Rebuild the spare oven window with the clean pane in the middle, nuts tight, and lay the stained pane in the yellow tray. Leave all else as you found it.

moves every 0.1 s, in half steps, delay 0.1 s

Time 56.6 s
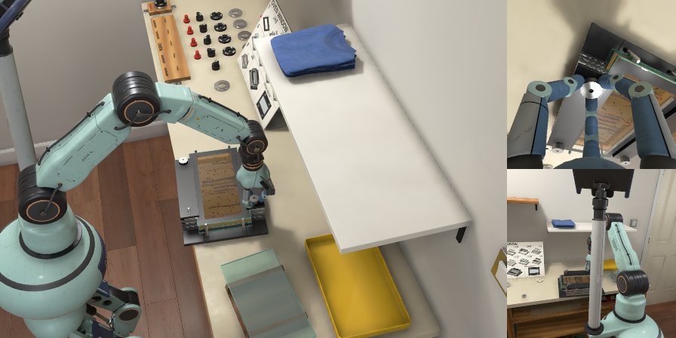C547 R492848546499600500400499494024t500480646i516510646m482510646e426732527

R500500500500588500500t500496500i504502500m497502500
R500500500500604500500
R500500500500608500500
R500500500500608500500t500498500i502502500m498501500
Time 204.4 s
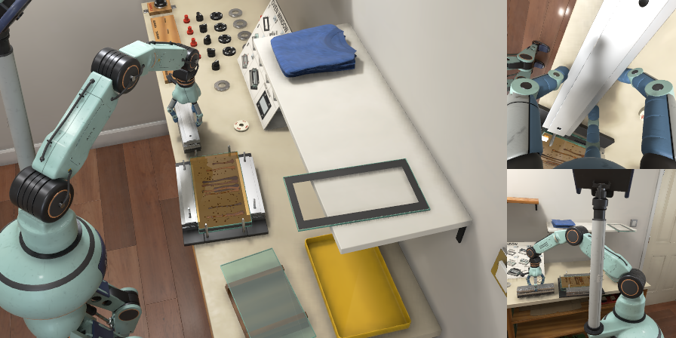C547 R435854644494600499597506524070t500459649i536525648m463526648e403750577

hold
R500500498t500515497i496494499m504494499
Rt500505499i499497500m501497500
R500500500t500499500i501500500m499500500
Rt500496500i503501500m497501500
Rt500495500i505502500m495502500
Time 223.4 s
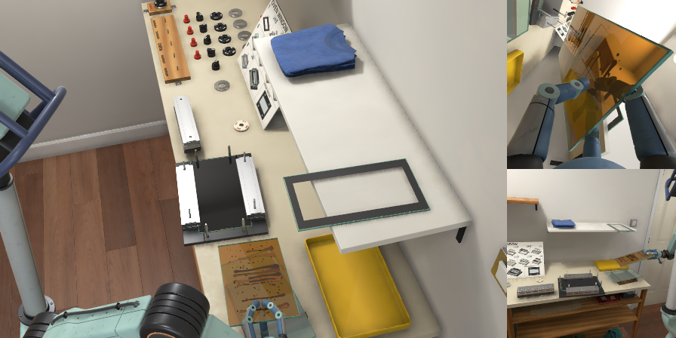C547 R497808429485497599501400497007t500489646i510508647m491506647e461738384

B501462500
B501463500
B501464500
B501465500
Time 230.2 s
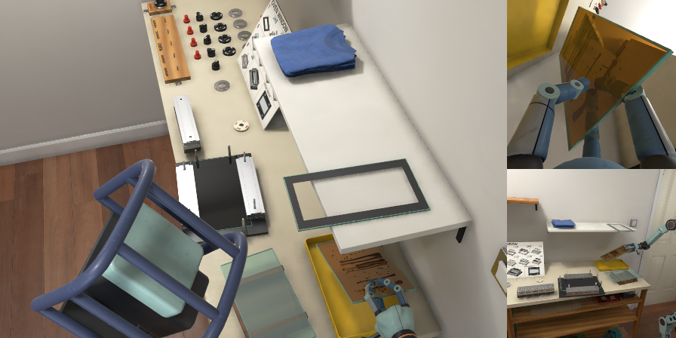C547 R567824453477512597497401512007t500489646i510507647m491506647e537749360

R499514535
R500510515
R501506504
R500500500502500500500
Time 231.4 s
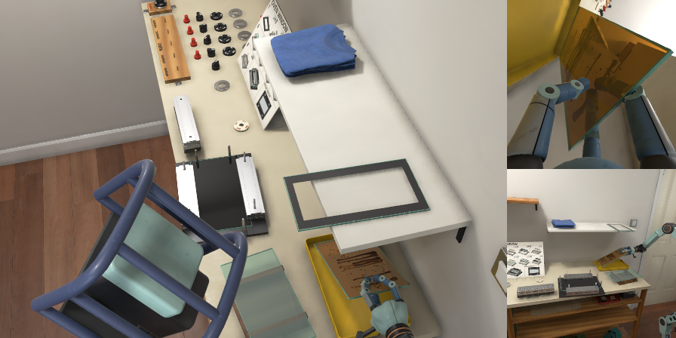C547 R567834461477513596497401513007t500489646i510507647m491506647e538758366

R500526498500502500500
R500514500498500500500
R500500502498500499500
R499490502498500499500
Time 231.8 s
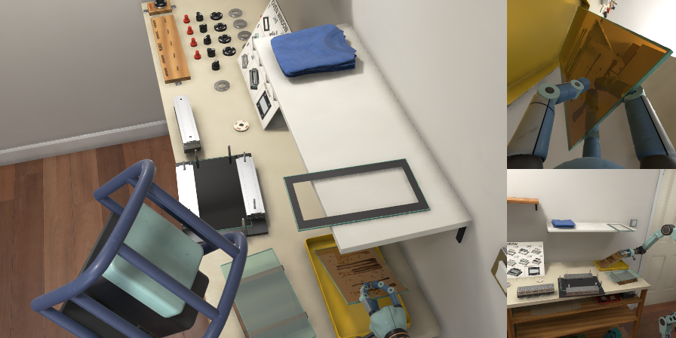C547 R567840461477516596497401516007t500489646i510507647m491506647e539761366

R496484501496500499500
R498488500
hold
hold
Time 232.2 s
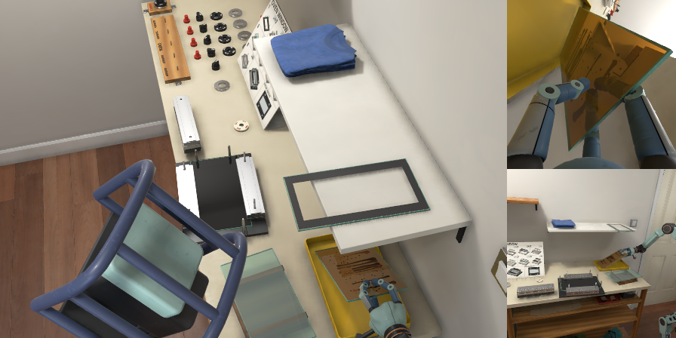C547 R567838461478520595496402519007t500489646i510507647m491506647e538758366

R499490502500500500500t500501500i498497499m501499500
R499480502496500499500
R499476502493500498500
R499482502496500499500t500505498i500500501
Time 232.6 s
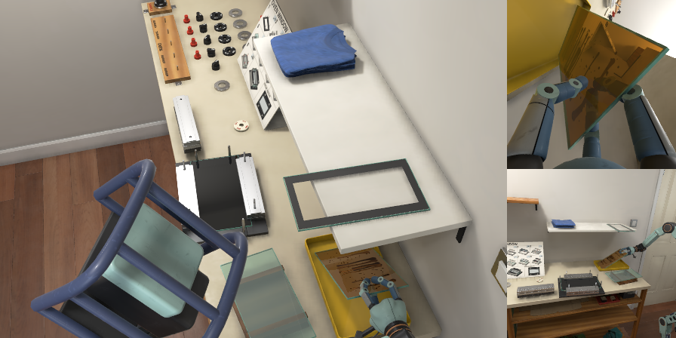C547 R566836462478522595495402521008t500486648i509506647m491506647e537756366

R499490502t500506498
R500496500500500500500m500499500
hold
hold
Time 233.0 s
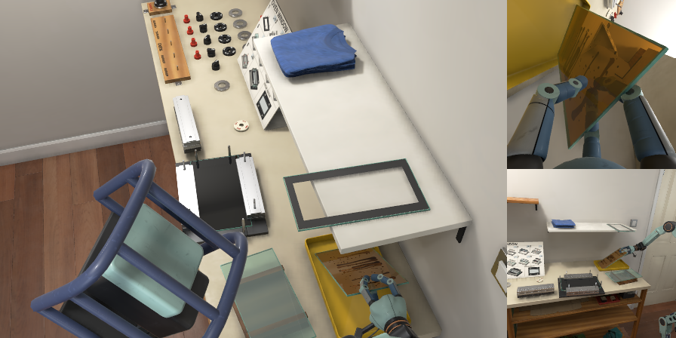C547 R566834462478525594495403524008t500485648i510506648m492505647e536753366

Rt500496499i503502500m497502500
hold
Rt500490503i507504503m493504503
R500500500498500499500t500490503i507504503m493504503
Rt500489502i507504503m493504503
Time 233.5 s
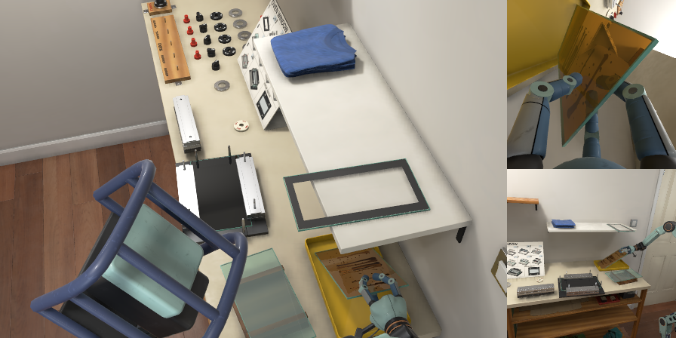C547 R566833462478524594495403524019t500477649i513508649m488507647e536753365

Rt500489501i507504502m493504502
Rt500489501i508504502m493504502
Rt500489501i508504502m493504502
Rt500489500i508504502m493504502
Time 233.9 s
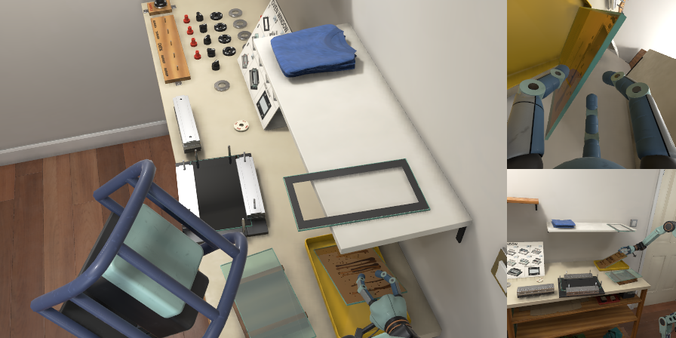C547 R566834462478526594494403525048t500455653i523514652m479513651e536753365

Rt500489499i508505501m492504501
Rt500489499i508505501m492504501
Rt500489498i508505501m492505501
Rt500489498i508505501m492505501
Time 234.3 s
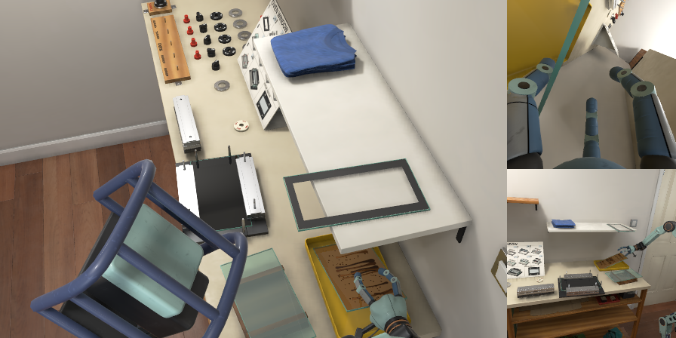C547 R566834462478526594494403525075t500437652i533519654m470518653e536753365

R498500507498500500500t500489497i508505500m492505500
R496500516494500500500t500489497i508505500m492505500
R496502517491500498500t500489496i508505500m492505500
R497506513491500498500t500490496i508505500m492505500
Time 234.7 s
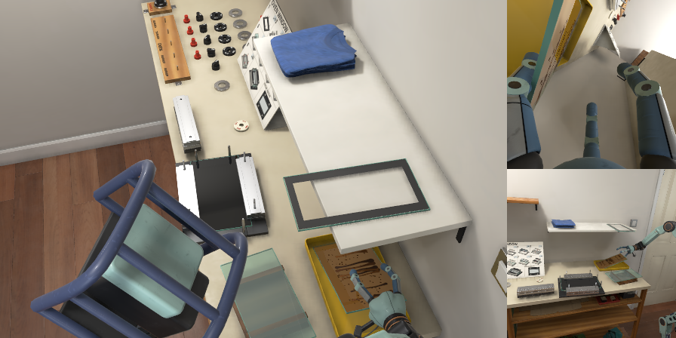C547 R566834464478528593494404528100t500421648i542525655m460524653e535753366

R496512509491500498500t500492496i508504499m492504499
R498514509489500499500t500497499i508504499m492504499
R498518509489500497500t500504503i508504499m492504499
R498522509491502496500t500505503i508505498m492505499
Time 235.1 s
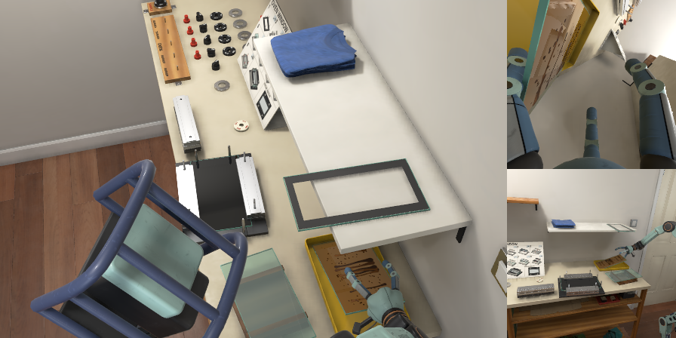C547 R566837466478535591493406534121t500411643i552530654m451529653e534753368

R499522502489500497500t500505503i508505498m492505499
R500518494487500497500t500505503i507504498m492505498
R501514489485500498500i507504498m492505498
R501514489485500498500t500501501i506503498m492504498
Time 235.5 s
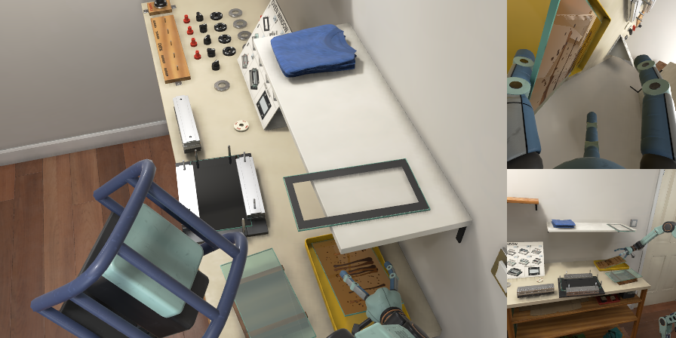C547 R565842466479543588491410542133t500416647i561536652m441535651e534753369

R502516491486500495500t500494497i505503498m492504497
R500518494486500495500t500493496i504502498m493504497
R500516498483500496500t500497498i504502498
R499512502478500495500t500499498i504502498
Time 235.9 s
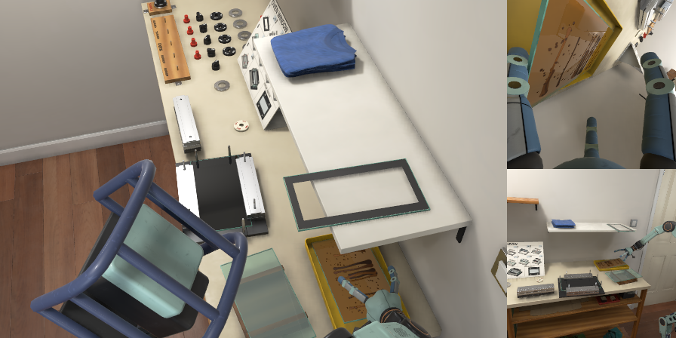C547 R566846464481552583488415551142t500409643i567539650m432539648e533752369

R500510506478500495500t500502501
R500512506478500495500t500507502
R498512507476500494500t500513506
R497514505476502494500
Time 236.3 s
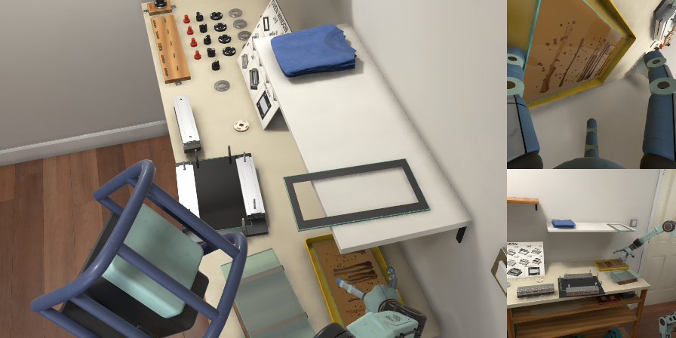C547 R566849465483566573485425564142t500410643i570541648m431541647e531752371

R498514507476502494500
R496514509474500494500t500505502
R497514511474500494500
R497516511474500494500
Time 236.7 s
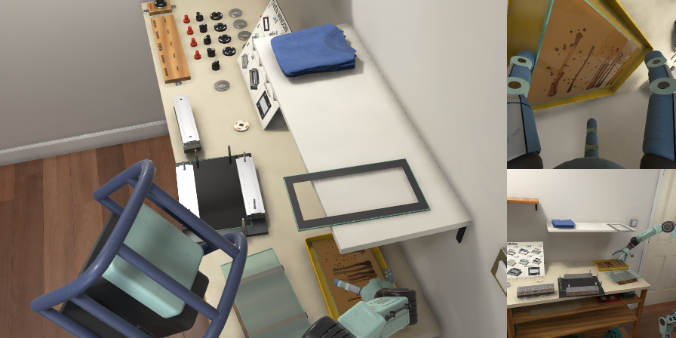C547 R565853466486579560482439577142t500418647i570541648m431541647e528752375

R498516509474500494500
R496518507476500494500
R499514504480500495500
R500508500489500497500
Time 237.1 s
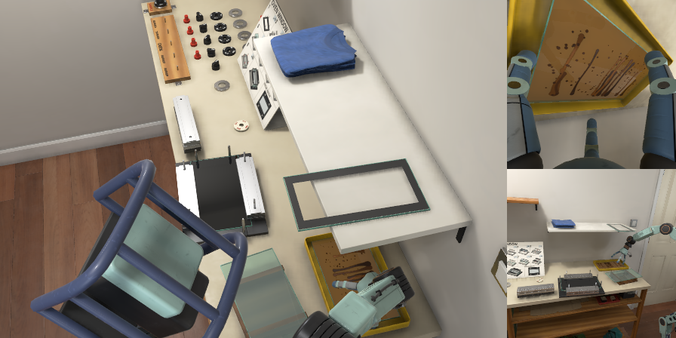C547 R565857467489589545480454587142t500419647i570541648m431541647e525757380

R501506496493502498500m499500499
R501504496493502498500i502501498
R500504498493500498500
R500502498494498500500m499501500
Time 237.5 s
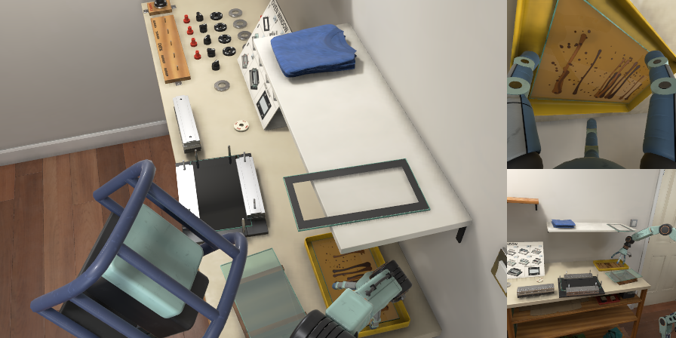C547 R565858467491592539480460589142t500420648i570541647m430540647e525758381

R501498496494500500500i501500500
R500490494m499500500
R500480492502500500500i499499500
R501468489507500502500
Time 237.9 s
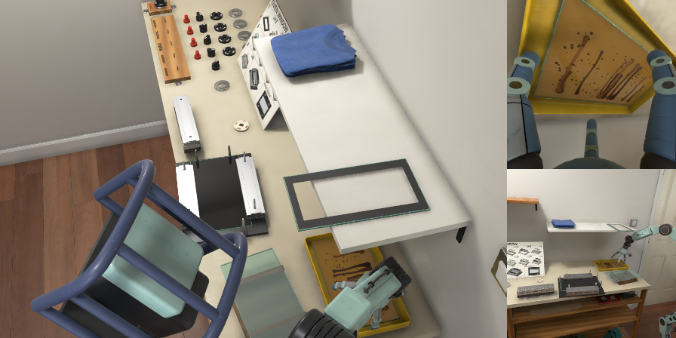C547 R565857466492593536480463591142t500421648i572542647m429541647e524758382

R504460484511500503500
R507456478517500504500
R509454469522500505500
R510454460524498506500
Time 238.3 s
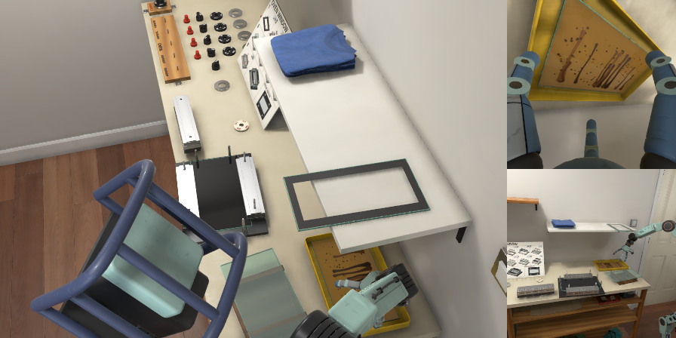C547 R566848462490588546481453586142t500421648i570541646m429541647e524750376

R511458454527498508500
R512462451527500508500
R510468458522500507500
R509476469517500504500
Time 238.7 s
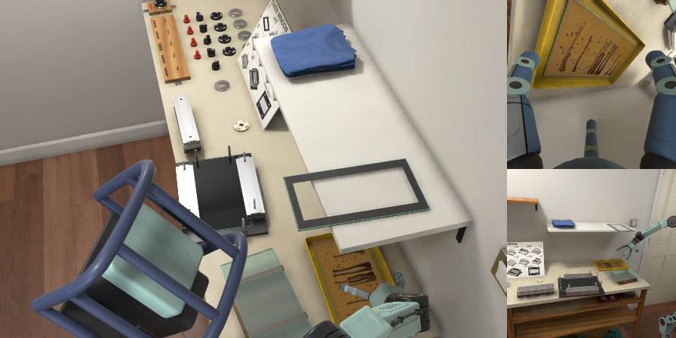C547 R569838452486577562483436575142t500421648i571541646m429541647e526740366

R504488484
R501496496502498501500
hold
hold
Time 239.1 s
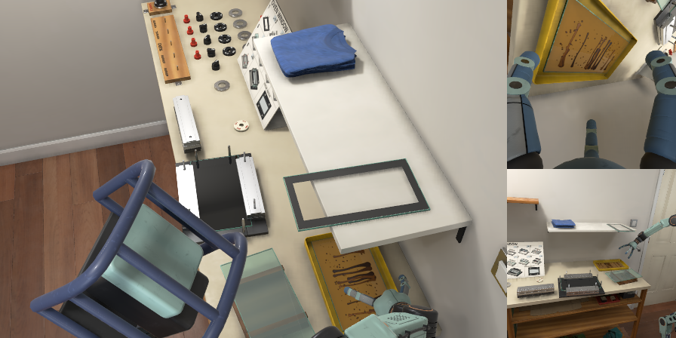C547 R569836450485573567484432571142t500421648i571541646m429541647e527738362

Rt500502499
Rt500499499
Rt500511503
hold
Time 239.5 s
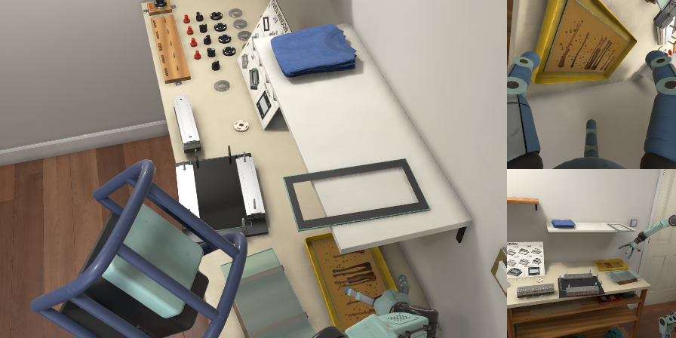C547 R569836450484573567484432571142t500421647i571541646m429541647e527738362

Rt500511503
Rt500511503
Rt500511502
Rt500511502
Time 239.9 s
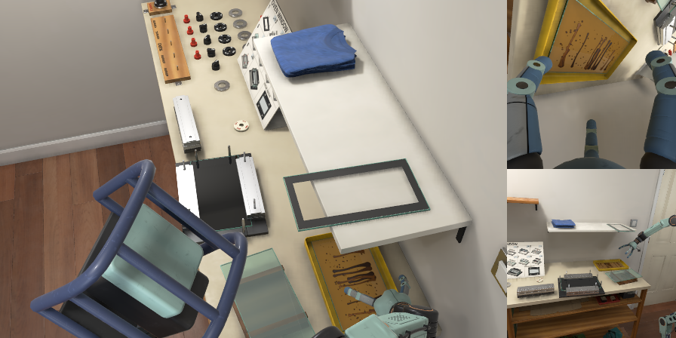C547 R569836450484573567484432571135t500437652i571541646m429541647e527738362

Rt500511501
Rt500511501
Rt500511501
Rt500511500
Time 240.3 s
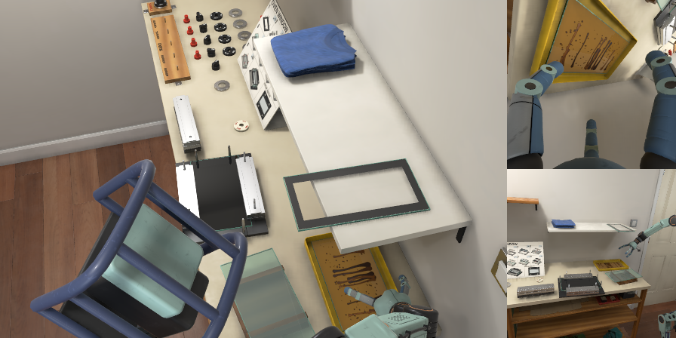C547 R569836450484573567484432571126t500451653i571541646m429541647e527738362

Rt500511500 B499501500
Rt500511499 B494503500
Rt500511499 B485509500
Rt500511498 B474515500
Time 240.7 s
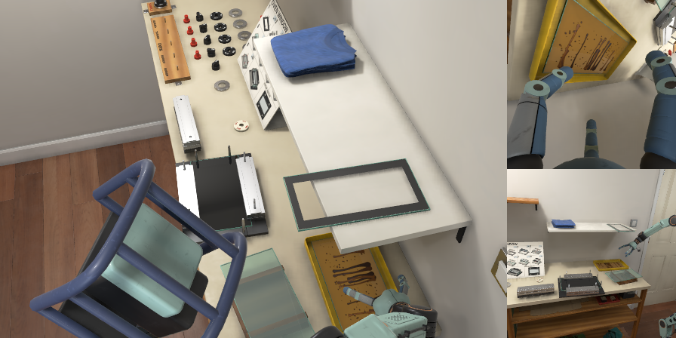C547 R568836450484573567484432571116t500465653i571541646m429541647e526738362

Rt500511498 B463521500
Rt500511498 B455526499
Rt500510497 B450529499
Rt500510497 B447530500
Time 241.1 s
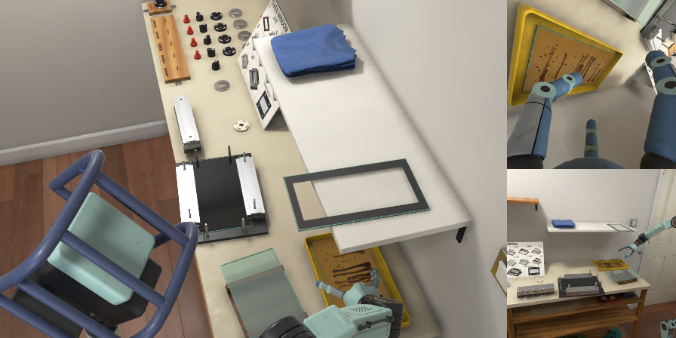C547 R552836455484573567484432571108t500477651i571541646m429541647e510738367

Rt500510497 B446531500
Rt500508497 B446531500
Rt500506498 B450529499
Rt500503499 B457525499
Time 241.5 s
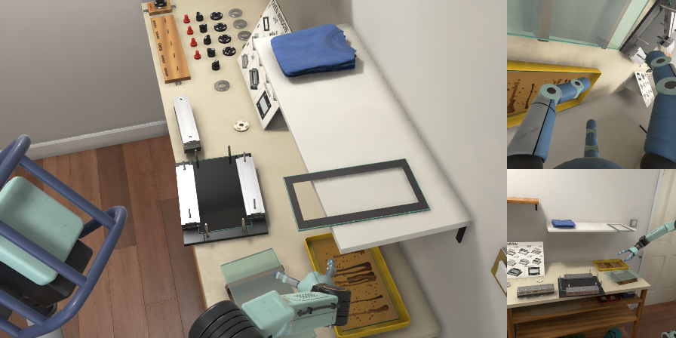C547 R522836464485573567484432571099t500490647i571541646m429541647e484738375

Rt500501500 B464521500
B473515500
B483509500
hold
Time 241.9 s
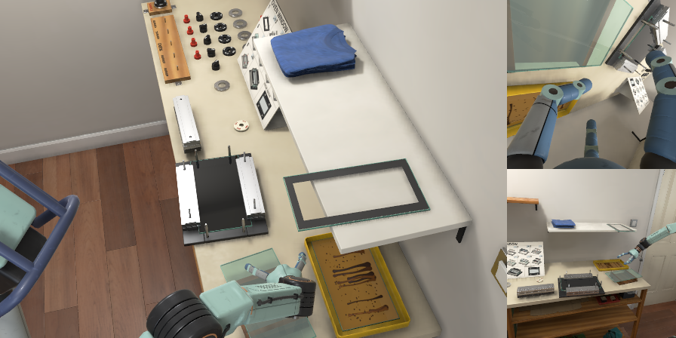C547 R507836468485573567484432571098t500492647i571541646m429541647e466738380

hold
R499504498 B500500500
R466510494496496499500
R426518492489490499500
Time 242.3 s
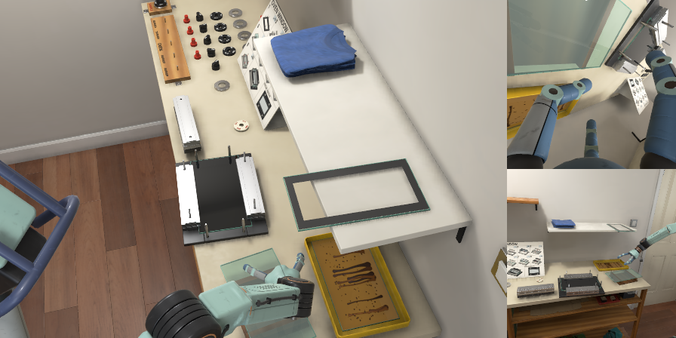C547 R505837468484573566484432571098t500492647i571541646m429541647e464737380

R404526488487488497500
R399530485486486495500
R408532487486488495500
R423532489489490497500
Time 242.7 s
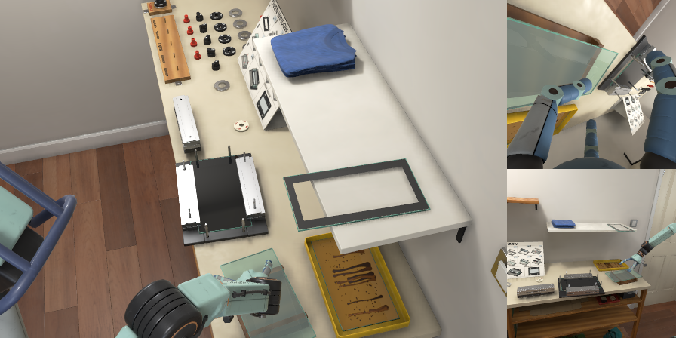C547 R484842465481580558475439575098t500492647i571541646m429541647e457732382

R449526493491492498500
R470518495
R487510497498498501500
hold
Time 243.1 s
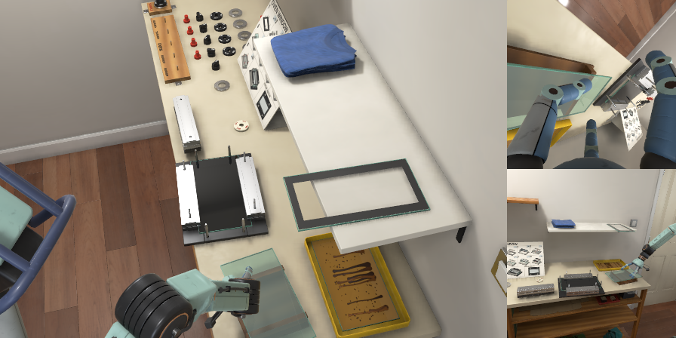C547 R474847463480583553471444577098t500492647i571541646m429541647e453730384

hold
hold
R501520502
R501540502
R503548503
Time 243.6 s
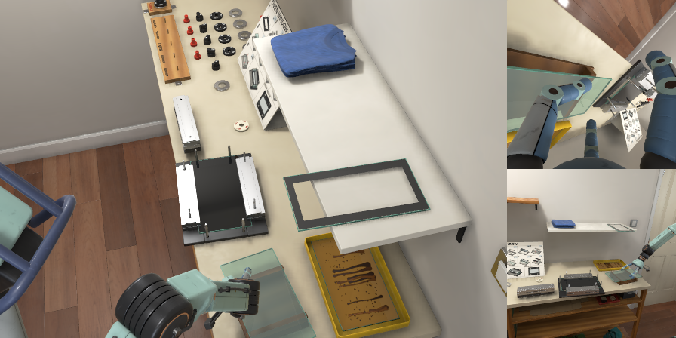C547 R474849463480583552471444577098t500492647i571541646m429541647e453731385

R507544504
R511536503
R514522505502502499500
R516512506
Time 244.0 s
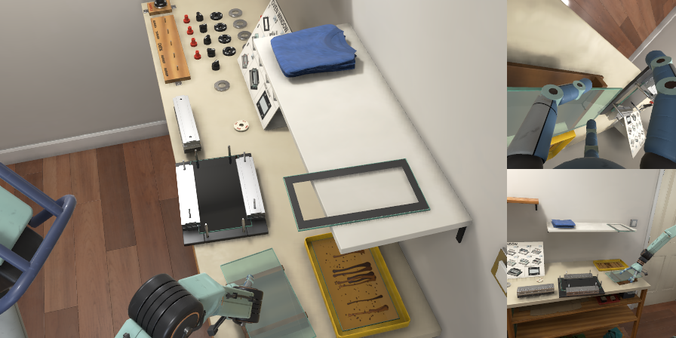C547 R475859464479583552471444577098t500492647i571541646m429541647e457738389

R516504506
R516500506
R514500505
R511498503t500499501
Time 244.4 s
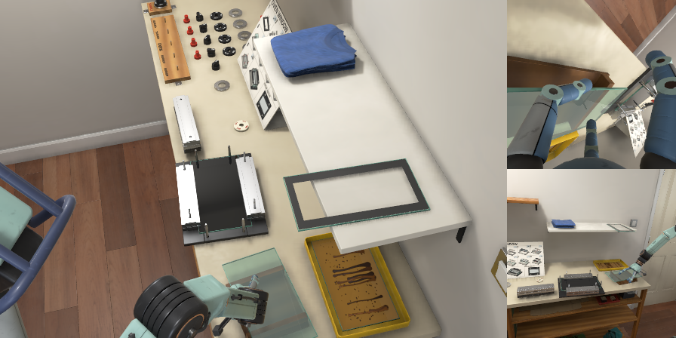C547 R479860465480582553471443577098t500492646i571541646m429541647e458740389

R507494502
R502484499
R500474494
R514468482504500501500t500502499
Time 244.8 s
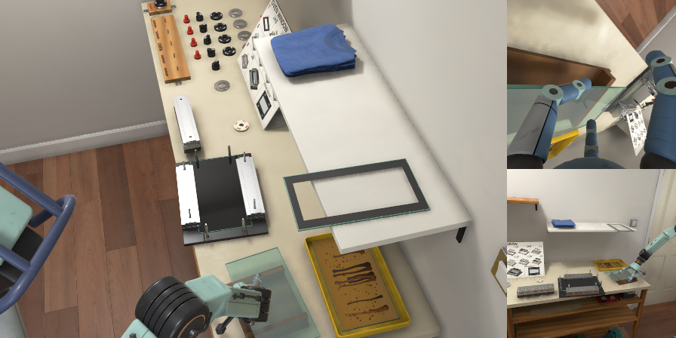C547 R480859466480582553471443577099t500491647i571541646m429541647e458740389

R529470470507500504500t500501499
R552476453512500505500
R569486441516498506500
R579492432519498508500
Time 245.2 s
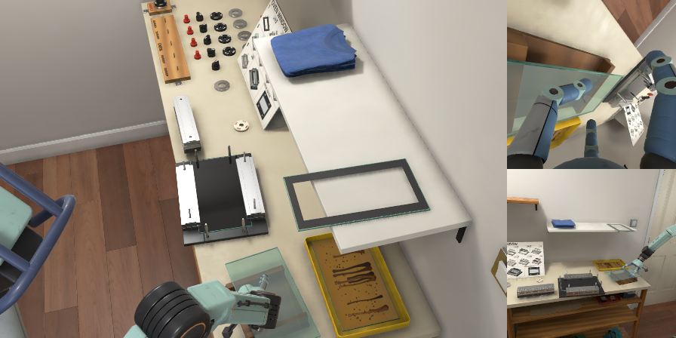C547 R486852460478579557473439574098t500492646i571541646m429541647e461736383

R583496429519500508500
R583496429519500508500
R581498429519500508500
R572500428516500504500
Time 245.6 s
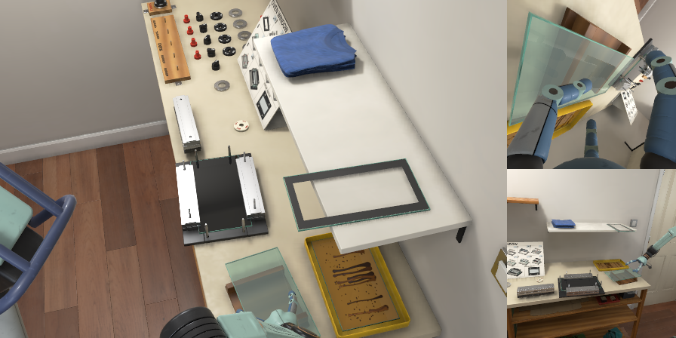C547 R504850445474569568476427564098t500492646i571541646m429541647e472741372

R561504426511500503500
R545506435507500502500
R532510442
R520508460501500502500
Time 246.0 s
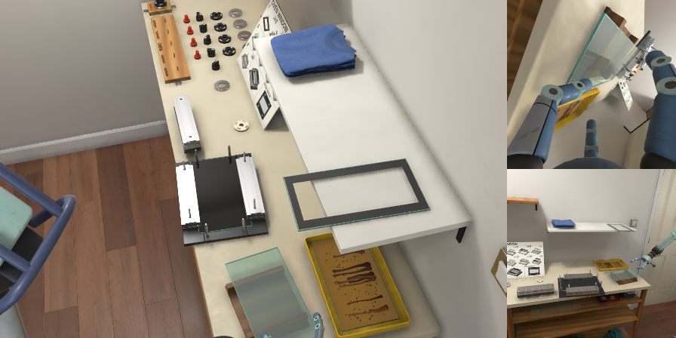C547 R517851429472561574478421557098t500492646i571541646m429541647e480748362

R510506475
R505502488
hold
hold
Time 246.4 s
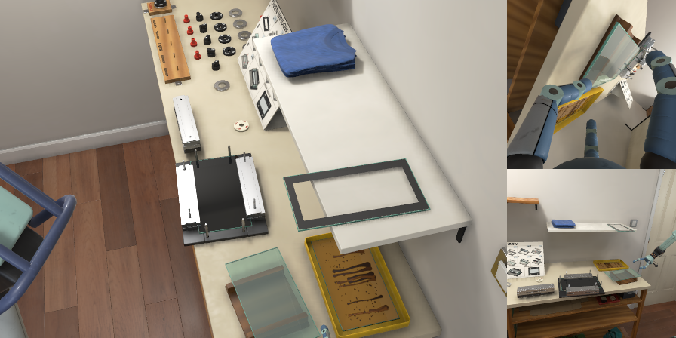C547 R520852423471561574479421557098t500492646i571541646m429541647e482749359

R494520510
R488542518502502499500
R484548525
R483544531
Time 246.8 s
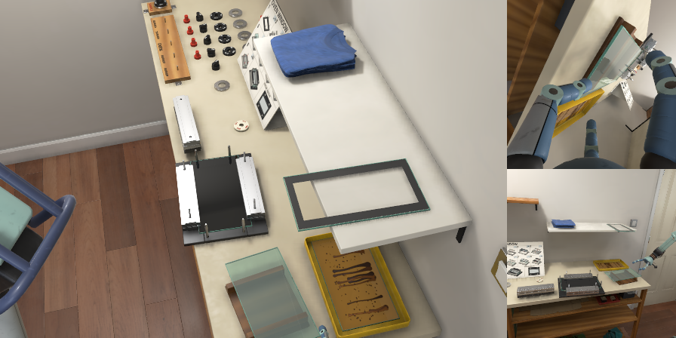C547 R519856425472560574479420557098t500492646i571541646m429541647e483752360

R481532540
R481520546499502498500
R480508549
R482502550
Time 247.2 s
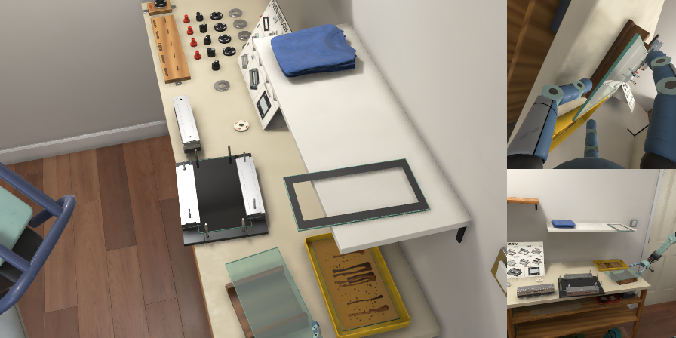C547 R516863432472560575479420557098t500492646i571541646m429541647e484756366

R483500546
R487496538
R490490525502500501500
R494484516505500503500
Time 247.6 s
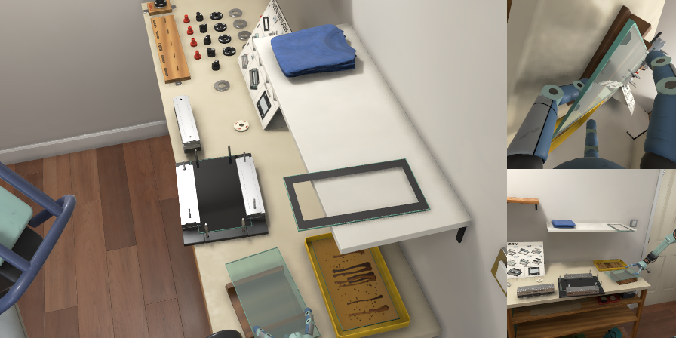C547 R512863443473561575479421557098t500492646i571541646m429541647e481757372

R498478509511500503500
R499472504516500506500t500502500
R498474501521500509500t500503499
R500474500525500510500t500505498
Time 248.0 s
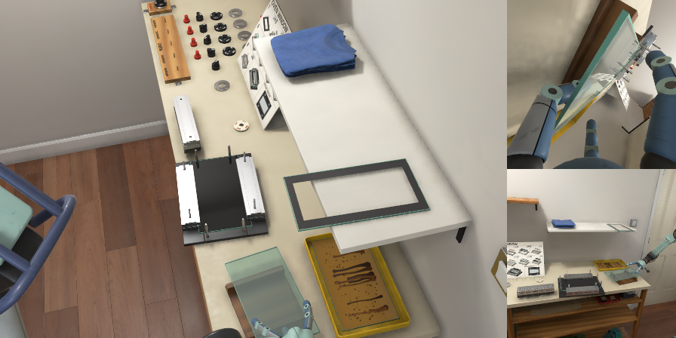C547 R511859446471554579481416551099t500490647i571541646m429541647e481756371

R500480500522500507500t500506497
R500488500516500506500t500507496
R498494501509500504500
hold
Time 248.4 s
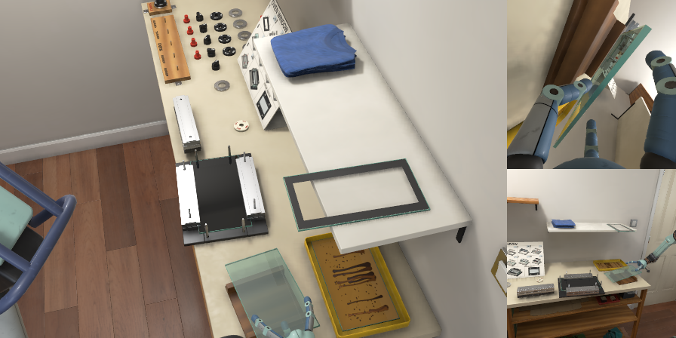C547 R511854446469541586486409538098t500493647i571541646m429541647e484759370

Rt500502499
Rt500500501
Rt500496501i497499500m501500499
Rt500494501i489494504m509495503
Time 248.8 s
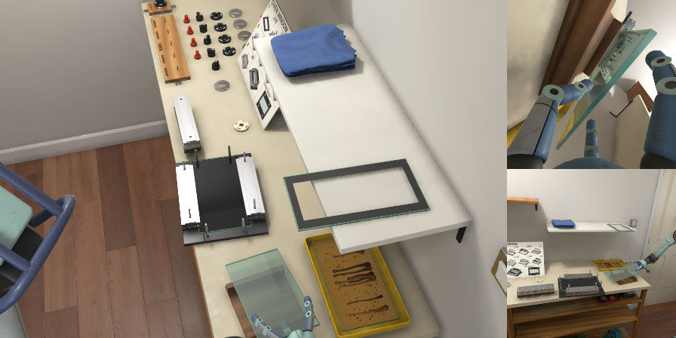C547 R510854446468538587487408536098t500493646i571541646m429541647e484760370

Rt500495499i483490505m517490505
Rt500499498i483490505m517490505
Rt500506496i483490503m517490503
Rt500513495i483490502m517490502
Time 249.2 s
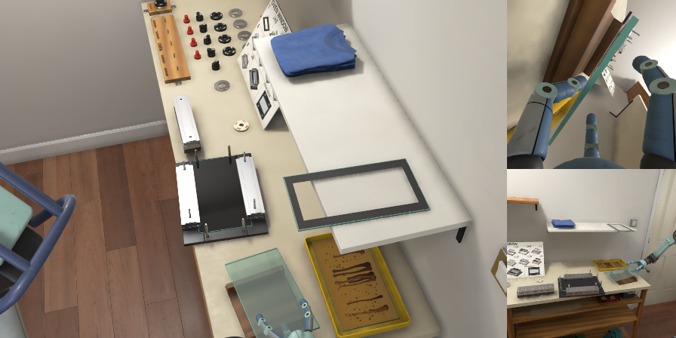C547 R510854446468538587487408536081t500484647i556532651m443533651e484760370

Rt500518493i483490500m517490500
Rt500515495i483490499m517490499
Rt500512497i483490498m517490498
Rt500502502i485491497m515492498
